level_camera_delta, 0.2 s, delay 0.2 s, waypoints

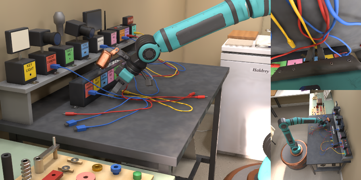R -83 446 1278, -57 81 13, -21 0 -98, 11. Camera 463, 0 32 95, 100 -1 0

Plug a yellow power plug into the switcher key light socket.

R496473489500514501490
